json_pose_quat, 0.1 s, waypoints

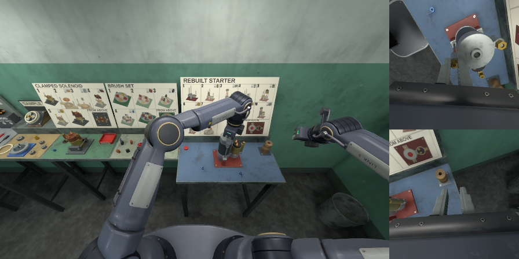R 484 -476 261, 56 -15 -82, -26 -97 1, 21. L 504 -169 219, 0 1 -100, 87 -49 0, 12. Base. Head 0 45. Camera 54 -2 750, 71 0 -71, 0 -100 0
{"right": {"position": [0.484, -0.476, 0.261], "rotation": [0.042, 0.945, -0.122, 0.301], "gripper": 0.021}, "left": {"position": [0.504, -0.169, 0.219], "rotation": [0.004, -0.864, -0.504, -0.002], "gripper": 0.012}, "base": [0.000, 0.000, 0.000], "head": [0.002, 0.786]}

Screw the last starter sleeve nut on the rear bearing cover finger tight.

{"left": {"position": [0.505, -0.170, 0.219], "rotation": [0.004, -0.961, -0.276, -0.003], "gripper": 0.000}, "base": [0.000, 0.001, 0.000], "head": [0.005, 0.786]}
